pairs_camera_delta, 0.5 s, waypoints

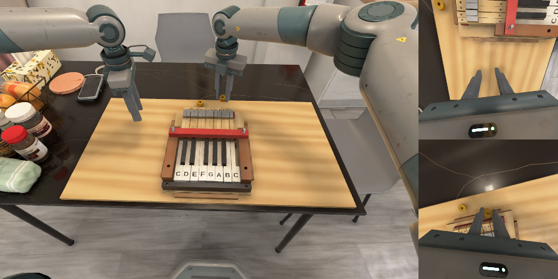R 52 -162 756, 0 62 79, 91 32 -25, 25. L -232 -89 647, 0 63 78, 14 77 -62, 40. Base. Head 2 51. Camera 564, 0 -62 -78

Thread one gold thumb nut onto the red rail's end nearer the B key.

R: position x=+21 y=+29 z=-82 rotation rx=-0.5 ry=-14.3 rz=-18.0 grip=-25 | L: position x=+66 y=-39 z=+32 rotation rx=+0.4 ry=-14.4 rz=-18.0 | base forward=+0 left=+0 turn_left=+0.0
